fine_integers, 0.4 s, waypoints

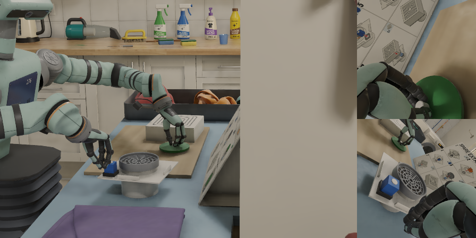R 474 -289 926, 8 15 -98, 49 85 17, 0, tips 12 37 104, 19 44 105, 4 43 105. L 550 197 837, 0 0 -100, -90 44 0, 6, tips 13 -29 104, 18 -48 105, 4 -49 105. Base. Camera 953 -1605 1400, -20 95 -25, 98 20 -2
47356,-28881,92603,7978,29861,2623,0,1224,3671,10353,1878,4353,10518,384,4266,10505,55014,19707,83741,16565,-26677,29,644,1299,-2932,10416,1838,-4763,10517,382,-4910,10498,0,0,0

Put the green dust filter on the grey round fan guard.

47320,-28913,92637,7979,29860,2631,22,1223,3903,10197,1755,4134,10514,295,4257,10462,54669,13813,88692,16575,-26761,-4,0,1390,-3930,10097,1769,-4108,10280,391,-4634,10371,2,-8,-5
